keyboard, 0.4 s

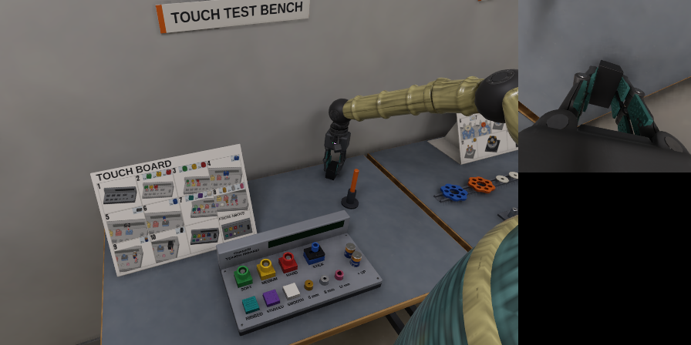R 276 755 1022, 0 100 -1, -88 1 47, 34. Base. Camera 799, -1 61 79, 100 1 0

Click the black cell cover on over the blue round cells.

> a13 r40 s32 q2 x34
